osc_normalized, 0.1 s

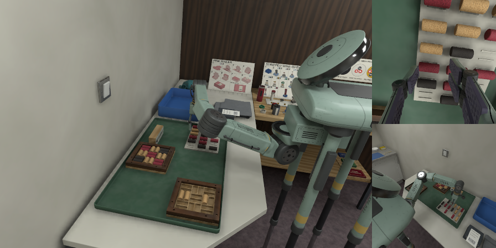R 644 -235 80, -1 1 -100, -99 -13 1, 50. Base. Camera 515 989 741, 13 -88 -46, -98 -18 6

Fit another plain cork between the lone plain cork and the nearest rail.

[0.017, -0.055, -0.005, -0.003, 0.001, -0.070, 0.16, 0.000, 0.000, 0.000]
